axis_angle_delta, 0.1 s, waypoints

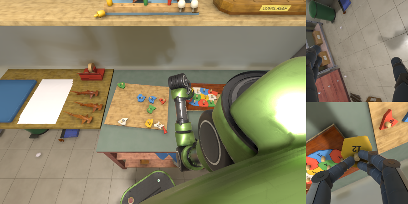R 437 -465 112, 38 -22 -90, 80 57 20, 4, tips 0 -12 146, 12 11 147, -12 7 146. L 188 526 2, 59 14 -80, -72 -36 -60, 126, tips 0 75 145, 12 -74 147, -12 -74 147. Base. Head -32 56. Camera 92 -37 819, 47 -30 -83, -53 -85 0

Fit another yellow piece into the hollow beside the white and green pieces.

right position: -4.0 -8.2 -0.6; rotation: 0.25 0.90 0.35 19.1; gripper: 0.0; thumb: 0.0 0.1 0.0; index: 0.0 -0.5 -0.2; middle: 0.0 0.0 0.0
left position: 0.0 0.0 0.0; rotation: -0.06 0.70 -0.71 0.2
base: 0.0 0.0 0.0
head: 0.3 -0.1
